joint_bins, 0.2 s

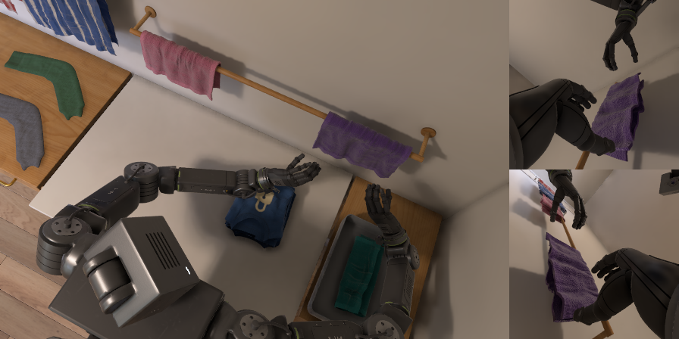R joints 53 64 -77 61 -144 -81 161, 584 -379 1049, 90 35 24, -43 74 52, 61, tips 13 3 105, 18 76 106, 4 76 105, -11 77 102, -23 77 91. L joints 52 8 -78 74 -123 -37 101, 574 -172 1039, 88 -39 27, 47 72 -51, 62, tips 13 -2 105, 18 -76 105, 3 -76 105, -10 -77 102, -24 -78 91. Torso joints 729. Base. Camera 44 -176 1999, 41 12 -90, 44 -90 8

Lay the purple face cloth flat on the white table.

126 120 134 116 125 129 132 194 128 128 128 128 128 128 128 128 128 128 128 128 128 128 128 133 124 123 113 124 120 139 196 128 128 128 128 128 128 128 128 128 128 128 128 128 128 128 128 128 128 128
